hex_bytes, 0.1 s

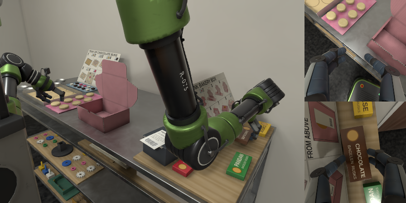R 381 398 715, 27 92 29, 75 -1 -67, 51, tips 0 -31 145, 12 36 147, -12 38 147. L -448 322 868, 5 79 61, 100 0 -7, 44, tips 0 31 145, 12 -30 146, -12 -29 146. Base. Camera 463, 1 35 94, 100 -2 0

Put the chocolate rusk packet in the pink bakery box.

84B7966C182C7F5813B6C800800800800800800800800800800800800800800800A5C800800800800800800800800800800800800
